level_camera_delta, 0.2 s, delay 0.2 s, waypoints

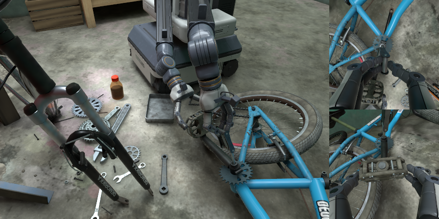R 118 614 647, 48 50 -72, -87 17 -47, 97, tips 0 -59 145, 12 55 147, -12 56 147. L 165 505 487, 29 94 -18, -78 12 -61, 7, tips 0 15 145, 12 -9 146, -12 -9 147. Camera 821, 0 66 75, 100 0 0

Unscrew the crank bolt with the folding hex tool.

R500499499500501500485t500537497i500468497m500465498 L500498492484450510493t500499499i500501500m500501500
